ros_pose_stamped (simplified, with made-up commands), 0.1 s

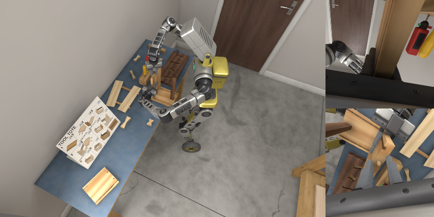R 399 17 294, -1 1 -100, 93 36 0, 26. L 389 -3 170, -38 -93 0, 93 -38 -1, 18. Base. Camera 307 1043 1473, 1 -52 -85, -100 -6 3
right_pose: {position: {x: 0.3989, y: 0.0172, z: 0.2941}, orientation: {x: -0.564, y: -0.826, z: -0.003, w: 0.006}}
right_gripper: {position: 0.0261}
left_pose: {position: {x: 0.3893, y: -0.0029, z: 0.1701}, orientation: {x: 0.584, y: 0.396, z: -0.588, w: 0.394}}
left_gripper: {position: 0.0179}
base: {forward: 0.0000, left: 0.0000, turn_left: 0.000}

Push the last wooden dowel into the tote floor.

right_pose: {position: {x: 0.3989, y: 0.0150, z: 0.3061}, orientation: {x: -0.563, y: -0.826, z: -0.003, w: 0.006}}
right_gripper: {position: 0.0262}
left_pose: {position: {x: 0.3899, y: -0.0030, z: 0.1702}, orientation: {x: 0.580, y: 0.401, z: -0.592, w: 0.389}}
left_gripper: {position: 0.0000}
